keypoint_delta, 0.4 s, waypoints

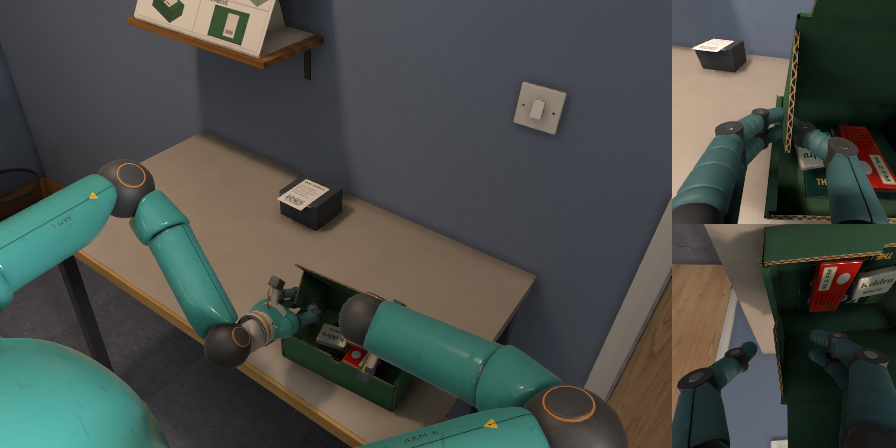R 131 732 647, 35 76 55, -84 -1 54, 58, tips 0 -39 145, 12 36 147, -12 36 147. L -40 774 771, 49 37 79, 86 -2 -52, 0, tips 0 8 144, 12 -6 146, -12 -6 146. Base. Camera 871, 1 61 79, 100 -2 0

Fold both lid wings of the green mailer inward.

R501492494500505495493504500t500500500i500502500m500502500 L501501500500501501500501501t500479488i500518490m500519490 B500500500
